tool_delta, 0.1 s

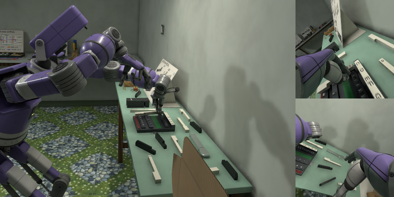R -44 290 1054, 0 100 0, 100 0 -3, 96, tips 15 -12 123, 24 105 124, 6 106 125, -10 40 66. L 91 528 1366, 0 100 0, 18 0 -98, 0, tips 15 -41 124, 24 -50 125, 6 -50 125, -10 -41 60. Base. Camera 1415, 1 32 95, 100 -5 0

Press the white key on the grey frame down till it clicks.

R500500500t500500500i499500500m500500500r500500500 L500499501500500500500t500497499i499502499m500501499r500500500
